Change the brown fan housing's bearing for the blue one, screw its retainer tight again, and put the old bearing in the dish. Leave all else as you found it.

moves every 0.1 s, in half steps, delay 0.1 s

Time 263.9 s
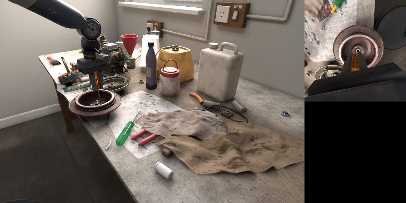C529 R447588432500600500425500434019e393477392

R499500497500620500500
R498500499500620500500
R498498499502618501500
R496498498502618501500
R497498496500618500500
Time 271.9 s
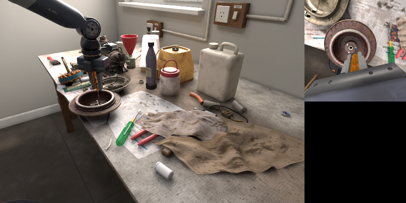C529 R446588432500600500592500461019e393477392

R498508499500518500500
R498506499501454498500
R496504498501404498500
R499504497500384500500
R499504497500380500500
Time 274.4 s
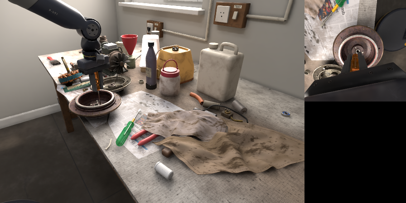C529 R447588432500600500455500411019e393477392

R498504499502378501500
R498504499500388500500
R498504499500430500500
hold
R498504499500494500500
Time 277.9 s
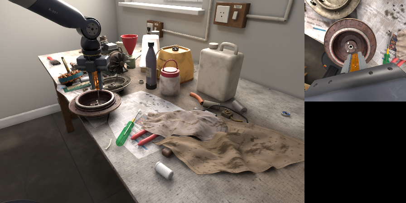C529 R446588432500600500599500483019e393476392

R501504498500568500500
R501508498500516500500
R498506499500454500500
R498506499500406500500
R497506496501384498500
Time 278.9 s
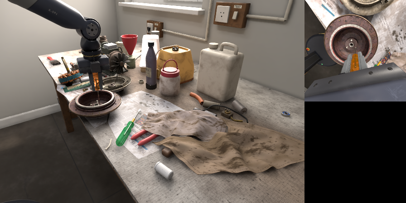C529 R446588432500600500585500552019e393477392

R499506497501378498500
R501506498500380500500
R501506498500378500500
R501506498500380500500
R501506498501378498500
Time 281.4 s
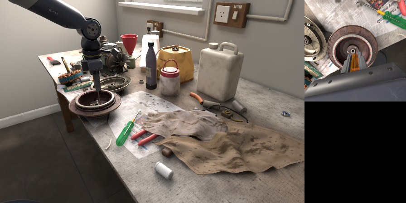C529 R447588432500600500539500408019e393477392

R499494497502548501500
R499496497500594500500
R499498497500614500500
R499498497500618500500
R499498497500616500500
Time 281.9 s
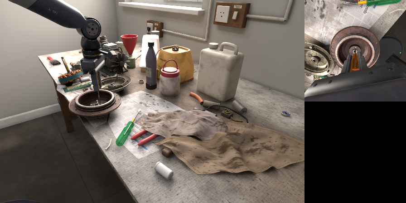C529 R447587432500600501481501402019e393477392

R499498497500618500500
R499498497500618500500
R499498497500618500500
R499498497500618500500
R497498496500618500500
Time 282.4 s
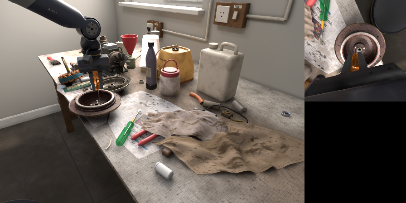C529 R447587431500600500401500484019e393476392

R496498498502618501500
R498498499502620501500
R499500497500618500500
R498500499499618502500
R496498498502618501500
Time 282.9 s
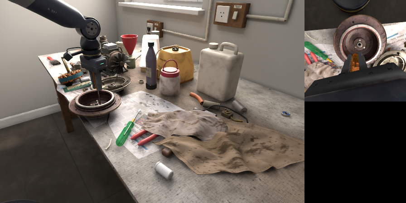C529 R446587431500600500434500575019e393476392

R498498499500618500500
R498498499500618500500
R498498499500618500500
R498498499500618500500
R500498500500618500500
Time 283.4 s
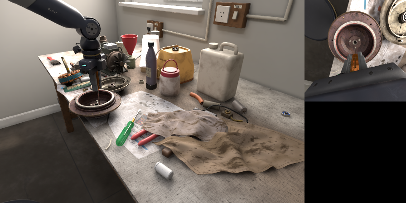C529 R446587431500600500539500592019e393476392

R500498500500618500500
R500498500501620498500
R498498499501618498500
R498498499502616501500
R501498498502616501500
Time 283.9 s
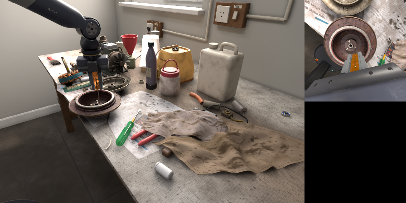C529 R446587432500600500600500494019e393476392

R501500498500610500500
R501504498500570500500
R498508499500518500500
R498506499500454500500
R498506499500404500500
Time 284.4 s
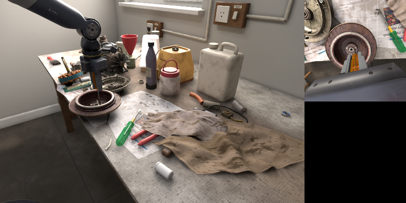C529 R446588432500600500580500440019e393477392

R498506499500384500500
R497506496501380498500
R497506496501378498500
R499506497500378500500
R499506497500380500500
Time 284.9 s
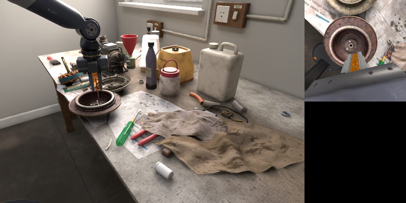C529 R446588432500600500595500532019e393477392

R499506497500380500500
R499506497501378498500
R501506498500378500500
R501506498500380500500
R501506498500380500500
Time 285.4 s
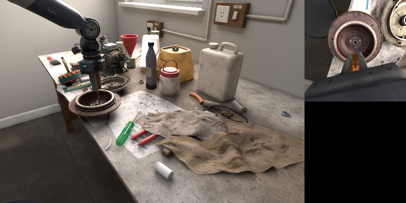C529 R446588431500600500501500600019e393477392

R501506498503378499500
R501506498503378499500
R500506500501380498500
R500504500500380500500
R500504500500380500500
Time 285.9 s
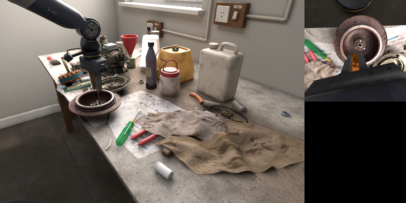C529 R446588431500600500410500544019e393477392

R500504500500380500500
R500504500500380500500
R500504500500380500500
R498504499502380501500
R498504499502378501500
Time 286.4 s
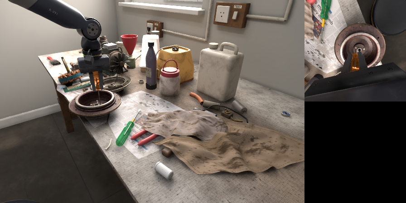C529 R447588431500600500414500449019e393477392

R497506501501378498500
R497506501501378498500
R497506501500378500500
R498506499500388500500
R496506498500430500500
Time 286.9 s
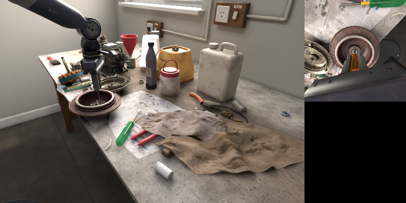C529 R447588432500600500510500401019e393477392

hold
hold
hold
R499500497
R499496497500506500500
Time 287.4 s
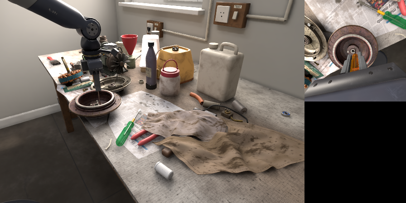C529 R447588432500600500539500408019e393477392

R499494497500548500500
R499494497500592500500
R499496497502614501500
R499498497502618501500
R499498497500618500500
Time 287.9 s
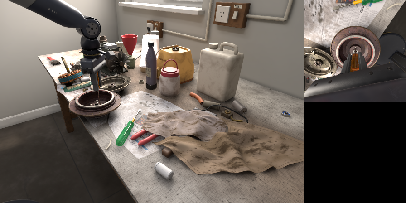C529 R447587432500600501471501404019e393476392

R499498497500618500500
R499498497500618500500
R499500497499618502500
R499500497499620502500
R499498497500618500500
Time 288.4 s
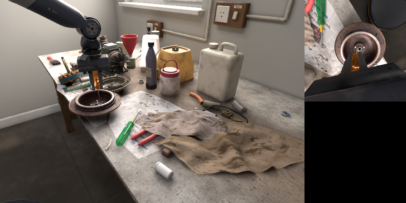C529 R447587431500600500401500484019e393476392

R497498496500618500500
R496498498500620500500
R496498498500618500500
R498498499500616500500
R498498499502618501500
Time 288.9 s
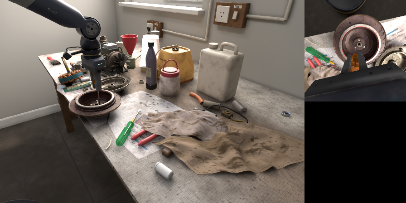C529 R446587431500600500443500582019e393476392

R498498499502618501500
R498498499500616500500
R498498499500618500500
R498498499500620500500
R500498500500618500500
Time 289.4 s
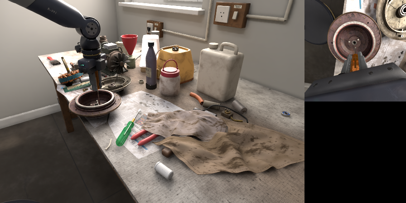C529 R446587432500600500558500581019e392476392

R500500500500618500500
R500500500500618500500
R498498499500618500500
R498498499500616500500
R501498498500620500500
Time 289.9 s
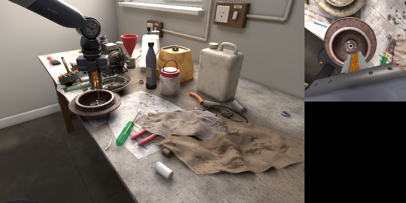C529 R446587432500600500600500495019e393476392

R501500498500612500500
R501504498500568500500
R498508499500516500500
R498506499500454500500
R498506499501406498500
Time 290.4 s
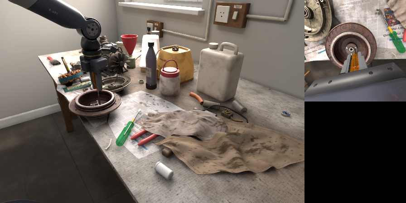C529 R446588432500600500585500448019e393477392

R499506497501384498500
R499506497500380500500
R499506497500380500500
R499506497501380498500
R499506497501380498500
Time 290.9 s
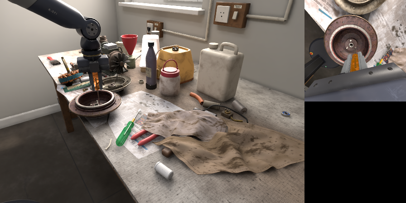C529 R446588432500600500585500552019e393476392

R499504497500380500500
R501504498500380500500
R501504498500380500500
R501506498500380500500
R501506498500378500500
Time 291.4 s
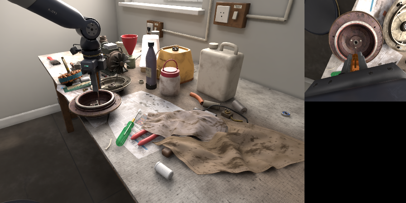C529 R446588431500600500490500600019e393477392

R501506498503380499500
R499506497503378499500
R500504500500378500500
R500504500500380500500
R500506500500380500500
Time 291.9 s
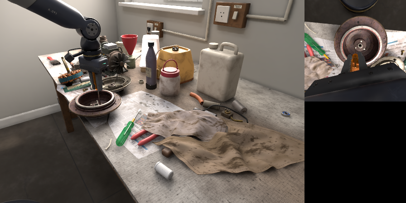C529 R447588431500600500410500545019e393477392

R500506500500380500500
R500504500500380500500
R498504499500378500500
R498506499501380498500
R498506499500380500500
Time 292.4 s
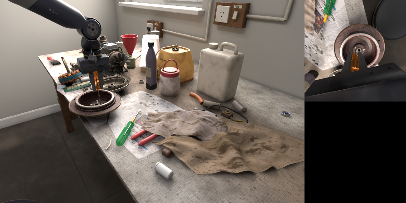C529 R447588432500600500428500431019e393477392

R498506499500378500500
R498506499500380500500
R498506499500380500500
R498506499500388500500
R498506499500430500500
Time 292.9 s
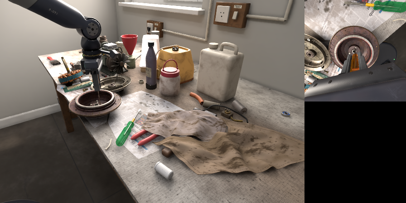C529 R447588432500600500520500402019e393477392

hold
R499506497501494498500
hold
hold
R501500498
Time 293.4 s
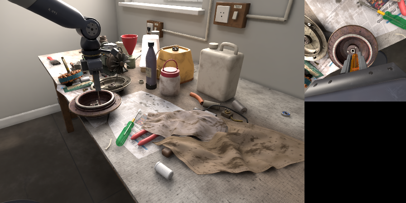C529 R446588432500600500540500408019e393477392

R501494498500506500500
R501494498500548500500
R499496497500594500500
R499498497500614500500
R499498497500616500500
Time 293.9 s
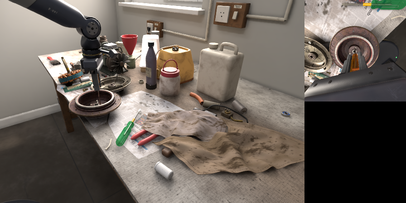C529 R447587432500600500482500402019e393476392

R499498497502618501500
R499498497502620501500
R499498497500618500500
R497498496500618500500
R497498496500616500500
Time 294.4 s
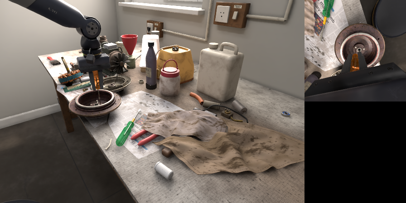C529 R447587431500600500404501473019e393476392

R499498497499618502500
R498498499501618503500
R496500498500618500500
R497498496500618500500
R496498498500618500500
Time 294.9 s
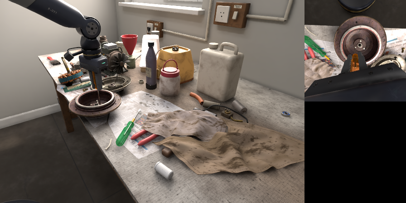C529 R446587431500600500434500575019e393476392

R498498499500618500500
R498498499500618500500
R498498499500620500500
R498498499500618500500
R498498499500618500500
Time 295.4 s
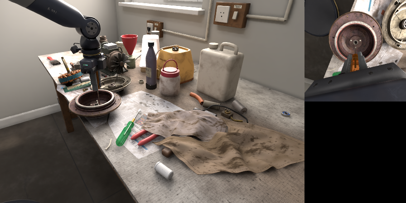C529 R446587431500600500538500592019e392476392

R498500499501618498500
R500498500501618498500
R500498500502618501500
R500498500502620501500
R501498498500620500500
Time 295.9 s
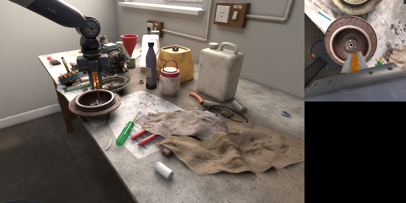C529 R446587432500600501599500517019e392476392

R500498500500618500500
R500500500500610500500
R500504500500568500500
R499508497500516500500
R499506497500454500500
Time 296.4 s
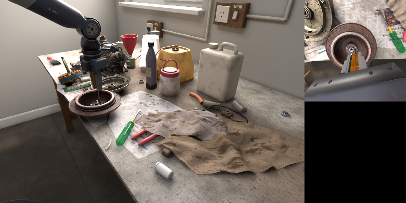C529 R446588432500600500577500436019e393477392

R499506497500406500500
R497506496500384500500
R497506496501380498500
R497506496501380498500
R499506497500380500500
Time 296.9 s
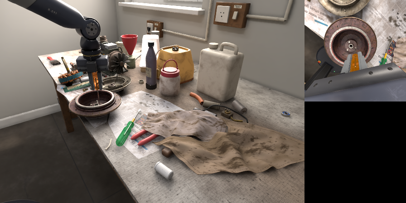C529 R446588432500600501595500532019e393476392

R499506497500380500500
R499506497501378498500
R499506497501378498500
R501504498500380500500
R501504498500378500500
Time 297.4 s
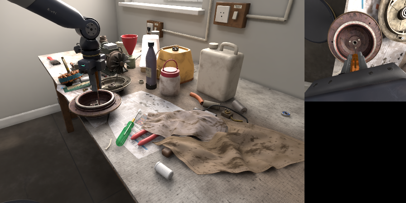C529 R446588431500600500513500599019e393476392

R501504498501380498500
R501504498503380499500
R501504498502380501500
R500504500500380500500
R500504500501378498500
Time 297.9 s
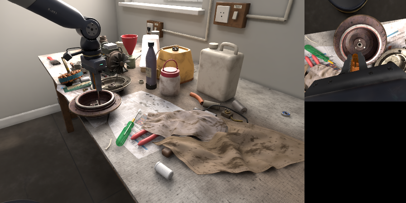C529 R446588431500600500416500555019e393476392

R500504500500378500500
R500506500500380500500
R500506500500380500500
R500506500502382501500
R500506500502380501500
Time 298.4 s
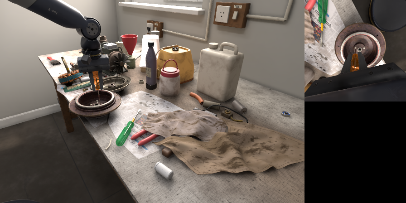C529 R447588431500600500414500448019e393477392

R498506499500380500500
R497506501501380498500
R497506501500378500500
R498504499500378500500
R496504498500388500500
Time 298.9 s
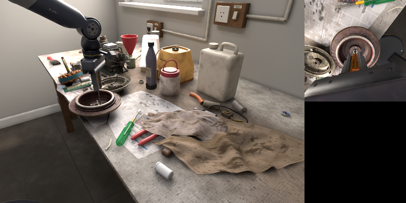C529 R447588432500600500499500400019e393477392

R496504498500430500500
R499504497500474500500
R499504497
hold
R499504497500498500500
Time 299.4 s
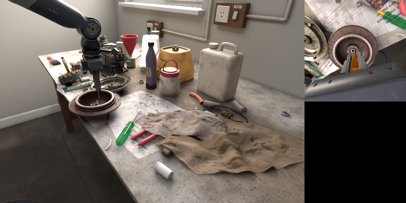C529 R447587432500600500539500408019e393477392

hold
R498498499
R498494499500506500500
R499494497500548500500
R500496496500594500500
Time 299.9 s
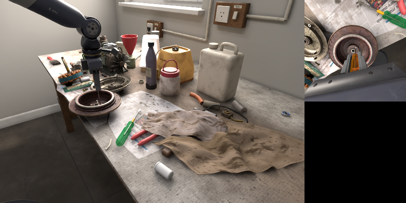C529 R447587432500600500525500403019e393476392

R499498497500614500500
R499498497500618500500
R499498497500618500500
R499498497500618500500
R497498496500618500500
